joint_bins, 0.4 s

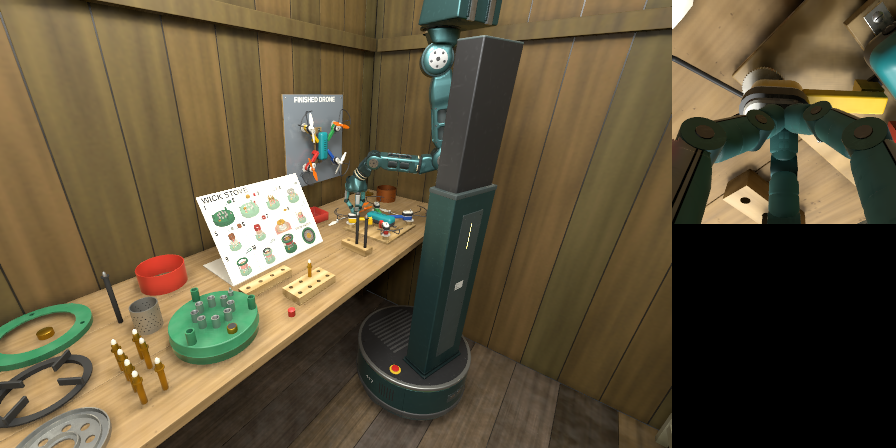R joints -47 -18 111 -11 -54 -163, 269 178 871, 1 1 -100, -84 -55 -1, 0, tips 0 -7 153, 7 4 152, -6 3 153. Torso joints 821. Base. Camera -723 941 1352, 76 -51 -40, -55 -83 1

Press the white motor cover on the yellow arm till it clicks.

128 126 137 128 122 127 55 128 106 131 148 140 134 106 140 133 129 128 128 128
